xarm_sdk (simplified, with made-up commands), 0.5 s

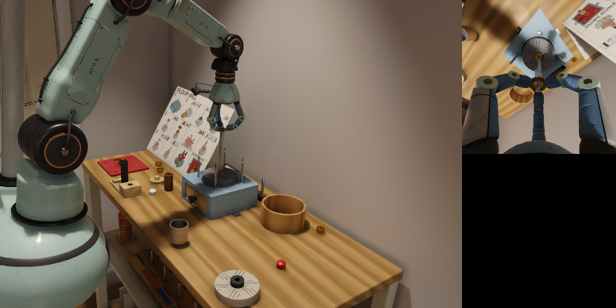R 482 65 251, 0 0 -100, 95 30 0, 23, tips 0 -21 133, 16 9 133, -16 9 133. Base. Camera -203 -941 641, 54 76 -36, 82 -57 5
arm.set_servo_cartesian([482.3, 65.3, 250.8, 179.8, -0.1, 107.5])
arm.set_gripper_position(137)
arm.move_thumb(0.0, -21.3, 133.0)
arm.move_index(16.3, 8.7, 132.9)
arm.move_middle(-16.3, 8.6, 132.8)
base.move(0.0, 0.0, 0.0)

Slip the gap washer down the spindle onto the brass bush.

arm.set_servo_cartesian([481.8, 65.3, 239.9, 179.8, -0.1, 107.5])
arm.set_gripper_position(47)
arm.move_thumb(0.0, -17.4, 130.7)
arm.move_index(10.5, 5.8, 129.2)
arm.move_middle(-11.2, 6.0, 129.3)
base.move(-0.1, 0.1, 0.0)
